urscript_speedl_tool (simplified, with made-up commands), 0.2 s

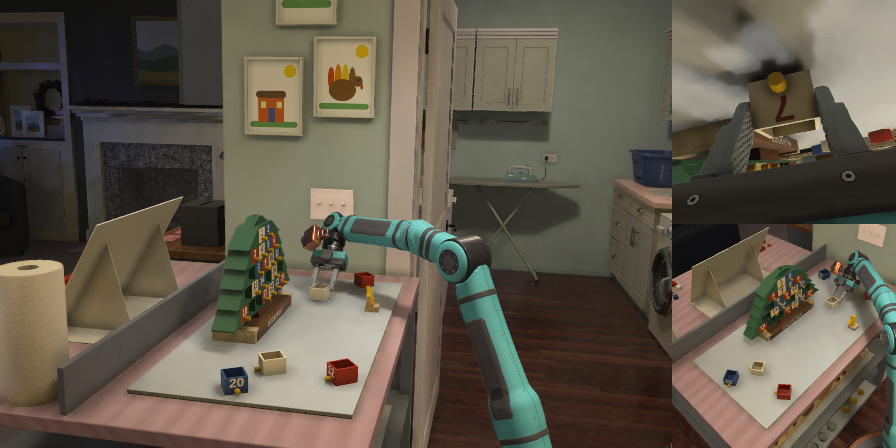R -33 590 1995, -21 73 -65, 95 -1 -31, 50. Base. Camera 638, 0 19 98, 100 -2 0

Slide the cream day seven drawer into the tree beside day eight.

speedl(in_tool([-0.153, 0.018, 0.003, 0.44, -0.02, 0.43]), a=5)
rq_move(153)
set_base([0.000, 0.000, 0.00])
